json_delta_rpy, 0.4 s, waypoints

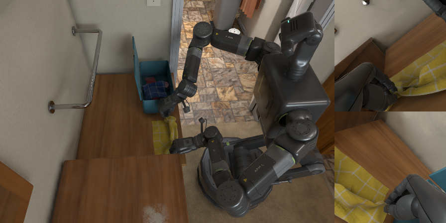R 526 -61 68, -4 -7 -100, 99 14 -5, 0, tips 13 39 126, 17 53 126, 2 50 127, -12 47 121, -28 49 110. L 483 129 30, 37 5 -93, -92 -14 -37, 0, tips 14 -37 125, 22 -51 126, 3 -49 126, -13 -47 122, -28 -49 109. Base. Camera 544 628 1021, -2 -60 -80, -100 -1 3

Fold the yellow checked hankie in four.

{"right": {"position": {"x": 25.0, "y": 5.0, "z": -26.0}, "rotation": {"roll": -0.2, "pitch": 0.3, "yaw": -1.3}, "thumb": {"thumb_x": 5.6, "thumb_y": 30.9, "thumb_z": -13.4}, "index": {"index_x": 2.7, "index_y": -15.6, "index_z": -6.5}, "middle": {"middle_x": 3.0, "middle_y": -10.5, "middle_z": -5.5}, "little": {"little_x": 0.1, "little_y": 0.0, "little_z": 0.0}}, "left": {"position": {"x": -0.1, "y": 0.0, "z": 0.0}, "thumb": {"thumb_x": 3.9, "thumb_y": -29.7, "thumb_z": -12.6}, "index": {"index_x": -2.6, "index_y": 15.1, "index_z": -6.8}, "middle": {"middle_x": 1.4, "middle_y": 9.4, "middle_z": -5.0}, "ring": {"ring_x": 0.0, "ring_y": -0.8, "ring_z": 0.0}, "little": {"little_x": 0.2, "little_y": -0.8, "little_z": 0.0}}, "base": {"forward": 0.1, "left": 0.0, "turn_left": 0.0}}
